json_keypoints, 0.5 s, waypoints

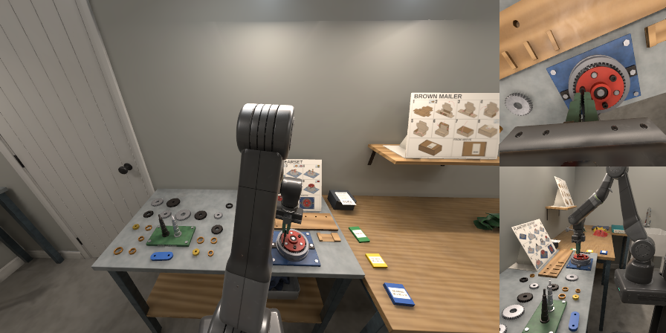R 413 -214 950, -4 2 -100, -40 -92 0, 5. Base. Camera -78 -9 1552, 87 -8 -48, -9 -100 0
{"arm": {"points": [418.6, -215.6, 1069.5, 418.3, -202.2, 949.6, 408.3, -225.4, 949.7]}, "base": [0.0, 0.0, 0.000]}

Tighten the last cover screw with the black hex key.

{"arm": {"points": [418.5, -215.7, 1066.7, 421.4, -197.2, 946.7, 404.9, -229.6, 946.9]}, "base": [0.1, 0.1, 0.000]}
